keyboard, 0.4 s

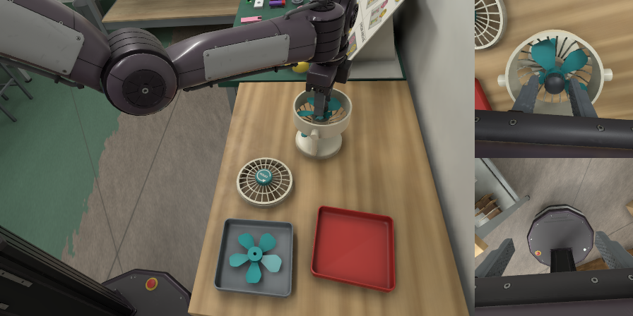R -243 501 -75, 0 100 0, -62 0 -78, 110. L 126 497 521, 0 100 0, 47 0 88, 41. Base. Camera 1436, -11 79 61, 99 14 0

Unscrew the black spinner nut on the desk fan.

L> f1 e51
